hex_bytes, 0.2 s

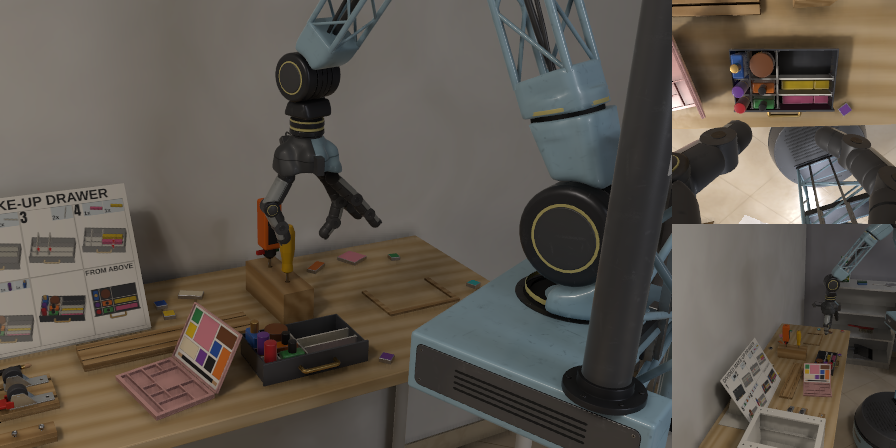R -40 519 1320, 0 100 0, 91 0 40, 55, tips 0 -40 176, 30 119 162, 0 38 178, -30 124 157. Base. Camera 782, 1 36 93, 100 -3 0

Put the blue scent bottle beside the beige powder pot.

done
